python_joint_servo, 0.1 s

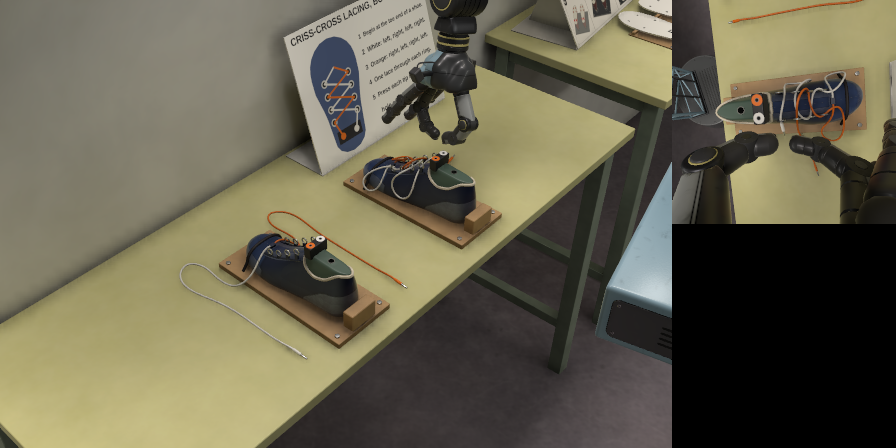R joints 52 60 24 91 -15 45 -5, 632 -345 133, -6 28 -96, 93 -34 -16, 12, tips 0 -19 158, 30 124 157, 0 17 160, -30 125 157. Torso joints 693. Base. Camera 60 969 1087, 41 -66 -63, -86 -52 -2
arm.servo_j([0.912, 1.055, 0.424, 1.583, -0.254, 0.791, -0.080])
arm.gripper.move(0.012)
arm.move_thumb(0.000, -0.019, 0.158)
arm.move_index(0.030, 0.124, 0.157)
arm.move_middle(0.000, 0.017, 0.160)
arm.move_ring(-0.030, 0.125, 0.157)
torso.move(0.693)
base.move(0.000, 0.000, 0.000)

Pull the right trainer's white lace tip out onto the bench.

arm.move_middle(0.000, 0.016, 0.160)
